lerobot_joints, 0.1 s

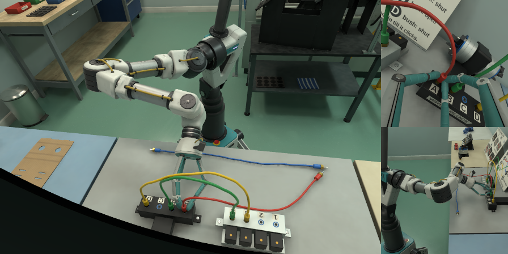R joints 59 109 -41 130 -139 77 -7, 517 -618 67, 56 -68 -47, -74 -67 9, 8, tips 0 -16 198, 1 6 196, -6 5 197. Torso joints 164. Base. Camera 814 -771 712, -58 42 -70, 65 76 -8
{"j1.pos": 58.5, "j2.pos": 109.2, "j3.pos": -40.7, "j4.pos": 130.5, "j5.pos": -139.3, "j6.pos": 76.5, "j7.pos": -7.1, "grip.pos": 4, "thumb_x.pos": 0.0, "thumb_y.pos": -16.3, "thumb_z.pos": 198.5, "index_x.pos": 1.3, "index_y.pos": 6.2, "index_z.pos": 195.6, "middle_x.pos": -6.2, "middle_y.pos": 4.7, "middle_z.pos": 196.9, "t1.pos": 164.3, "forward.pos": 0.0, "left.pos": 0.0, "turn_left.pos": 0.0}

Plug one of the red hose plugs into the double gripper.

{"j1.pos": 58.6, "j2.pos": 109.4, "j3.pos": -40.5, "j4.pos": 130.9, "j5.pos": -139.2, "j6.pos": 77.0, "j7.pos": -6.9, "grip.pos": 5, "thumb_x.pos": 0.0, "thumb_y.pos": -17.0, "thumb_z.pos": 198.3, "index_x.pos": 1.8, "index_y.pos": 6.0, "index_z.pos": 195.9, "middle_x.pos": -5.7, "middle_y.pos": 5.2, "middle_z.pos": 196.8, "t1.pos": 164.5, "forward.pos": 0.1, "left.pos": 0.0, "turn_left.pos": 0.0}
